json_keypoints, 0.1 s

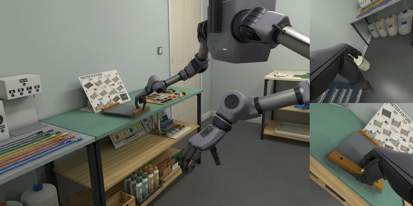R 375 -633 45, 3 0 -100, 80 -60 2, 18, tips 15 30 124, 22 63 126, 5 63 125, -12 43 56, -28 40 51. L 320 390 133, 0 0 -100, -100 0 0, 96, tips 15 12 123, 26 -105 124, 5 -106 125, -16 -106 122, -40 -102 103. Base. Camera 591 1086 541, -18 -95 -26, -98 19 -4
{"right": {"points": [370.9, -633.3, 164.5, 359.3, -621.7, 44.1, 389.8, -644.6, 45.0], "thumb": [15.2, 29.7, 124.0], "index": [21.9, 62.8, 125.7], "middle": [5.0, 62.9, 125.0], "ring": [-11.8, 43.1, 56.0], "little": [-27.7, 40.1, 50.8]}, "left": {"points": [320.2, 389.5, 253.0, 262.2, 389.5, 133.0, 378.2, 389.5, 133.0], "thumb": [15.0, 12.0, 123.1], "index": [25.9, -105.4, 124.4], "middle": [5.0, -106.2, 125.3], "ring": [-16.1, -106.3, 121.7], "little": [-39.7, -102.0, 103.2]}, "base": [0.0, 0.0, 0.000]}

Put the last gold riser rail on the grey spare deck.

{"right": {"points": [370.8, -633.3, 165.0, 364.9, -626.0, 44.8, 383.7, -640.2, 45.3], "thumb": [16.3, 37.8, 122.0], "index": [21.9, 57.9, 124.7], "middle": [5.0, 60.0, 124.1], "ring": [-11.7, 43.2, 56.1], "little": [-27.4, 39.7, 51.2]}, "left": {"points": [320.5, 389.8, 253.4, 262.4, 389.7, 133.4, 378.4, 389.7, 133.4]}, "base": [0.2, -0.1, 0.000]}
